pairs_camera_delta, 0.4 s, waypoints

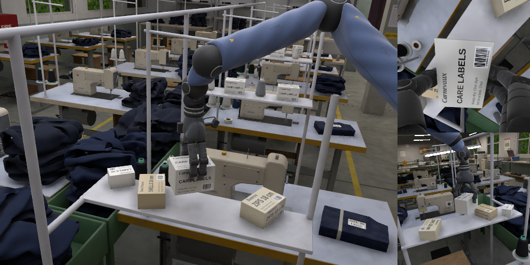R -24 109 1094, -5 92 38, 31 38 -87, 83, tips 0 -56 177, 15 50 178, -15 50 178. Camera 670, 5 -92 -38

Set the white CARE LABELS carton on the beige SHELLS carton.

position x=-57 y=-26 z=+8 rotation rx=+1.5 ry=-23.7 rz=-9.4 grip=-15 thumb thumb_x=+0 thumb_y=+21 thumb_z=-2 index index_x=+0 index_y=-18 index_z=-2 middle middle_x=+0 middle_y=-18 middle_z=-2
